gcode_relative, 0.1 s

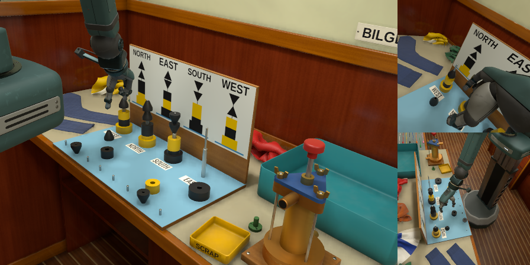R 643 190 988, 2 24 -97, 100 -3 1, 43, tips 15 7 124, 15 86 126, 6 43 75. Camera -267 -483 1400, 83 37 -41, 43 -90 6

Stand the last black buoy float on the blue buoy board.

G91 G1 X-7.3 Y-21.5 Z-6.6 A1.3 B-0.3 C-3.5 S42.7
